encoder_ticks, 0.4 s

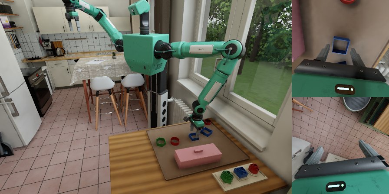R joints 5 128 23 103 -45 104 -154, 397 -419 709, 0 0 -100, 0 100 0, 110. L joints 4 99 -78 118 -138 24 17, 168 547 53, 0 0 -100, -58 -82 0, 64. Torso joints 854. Base. Camera 996 850 757, -66 -60 -45, -66 75 -2
2102,3502,2315,3223,1535,3229,291,110,2092,3172,1162,3386,479,2320,2242,64,854,0,0,2048

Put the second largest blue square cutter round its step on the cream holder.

2102,3502,2315,3223,1535,3229,291,110,2090,3145,1161,3361,475,2322,2240,64,854,0,0,2048
